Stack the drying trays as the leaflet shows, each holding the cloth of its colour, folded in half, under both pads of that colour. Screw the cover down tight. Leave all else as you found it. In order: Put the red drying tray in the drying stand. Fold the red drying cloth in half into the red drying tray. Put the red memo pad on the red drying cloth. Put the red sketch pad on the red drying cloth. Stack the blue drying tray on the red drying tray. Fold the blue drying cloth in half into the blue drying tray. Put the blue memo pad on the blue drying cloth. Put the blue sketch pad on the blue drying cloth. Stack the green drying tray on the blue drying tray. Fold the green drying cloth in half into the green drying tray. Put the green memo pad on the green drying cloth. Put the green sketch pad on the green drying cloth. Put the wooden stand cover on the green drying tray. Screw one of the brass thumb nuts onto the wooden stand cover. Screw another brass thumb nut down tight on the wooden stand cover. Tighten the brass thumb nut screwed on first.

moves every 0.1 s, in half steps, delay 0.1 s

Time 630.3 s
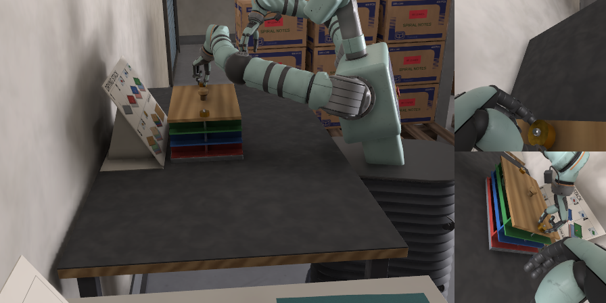C523 R519598734499600500434500425045t513511605i517568605m503568605e603569746 L473615684500600500576500435010t506476604i518443605m506463559e508581596

Lt501482497i502518495
Lt502483498i499518495
Li496518495
Lt496502501i502503500
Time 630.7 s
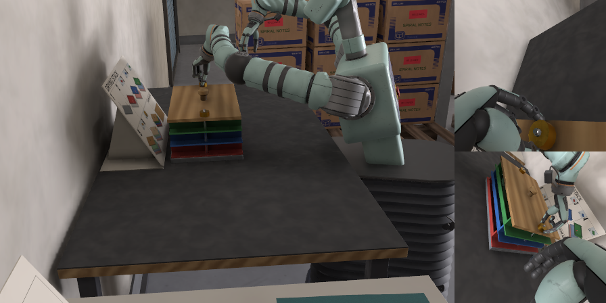C523 R519598734499600500434500425045t513511605i517568605m503568605e603569746 L473615684500600500576500435001t500468604i525446606m506463559e508581596

Lt495507500i504500499
Lt497507501i504499499
Lt502509500i498496499
Lt510509500i490493500
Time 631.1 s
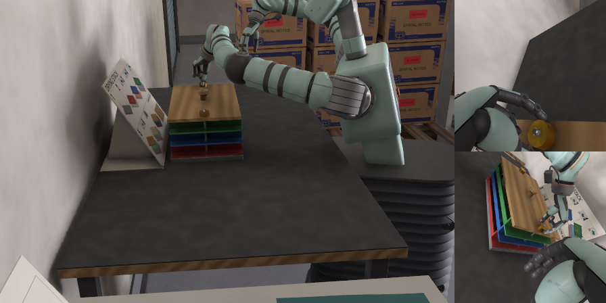C523 R519598734499600500434500425045t513511605i517568605m503568605e603569746 L473615684500600500576500435009t496476605i529444605m506463559e508581596

Lt515508500i484493500
Lt514504500i487497500
Lt509497499i493504499
Lt504488498i499513498
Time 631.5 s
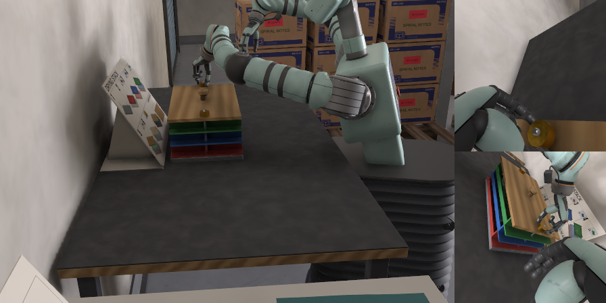C523 R519598734499600500434500425045t513511605i517568605m503568605e603569746 L473615684500600500576500435017t513481605i513439605m506463559e508581596

Lt502483496i502517496
Lt497485496i502516496
Lt497485496
Li503516496
